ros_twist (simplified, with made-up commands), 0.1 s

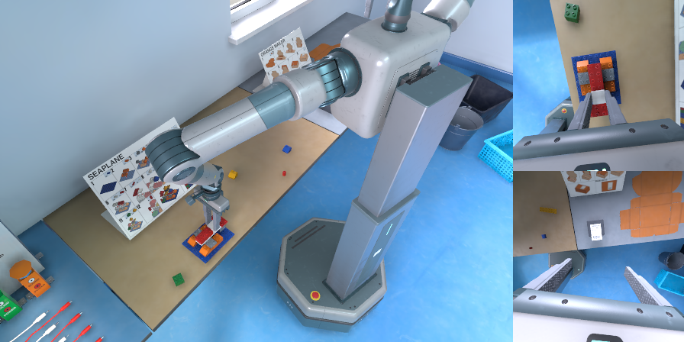R 414 -439 549, 0 0 -100, 0 -100 0, 128. L 216 544 72, -2 9 -100, 97 24 0, 31. Base. Camera -468 846 1168, 54 -40 -74, -59 -80 0

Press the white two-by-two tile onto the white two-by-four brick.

right_twist: {linear: {x: 0.000, y: 0.004, z: 0.001}, angular: {x: 0.00, y: 0.00, z: 0.00}}
right_gripper: {position: 0.128}
left_twist: {linear: {x: 0.000, y: 0.003, z: -0.002}, angular: {x: 0.00, y: 0.00, z: 0.00}}
left_gripper: {position: 0.041}
cmd_vel: {linear: {x: 0.000, y: 0.000}, angular: {z: 0.00}}
